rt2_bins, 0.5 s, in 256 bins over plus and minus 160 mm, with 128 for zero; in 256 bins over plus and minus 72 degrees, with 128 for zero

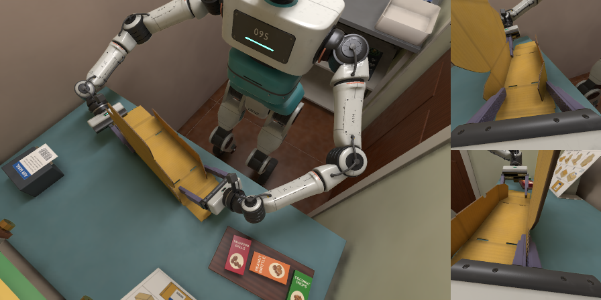R 560 -239 22, 15 84 -53, 99 -17 0, 2. L 524 25 31, -4 -87 -49, -99 12 -12, 109. Base. Camera 733 247 794, -42 -23 -88, -57 82 6

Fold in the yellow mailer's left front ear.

0 128 128 128 128 128 128 254 124 121 128 128 127 126 64 128 128 128
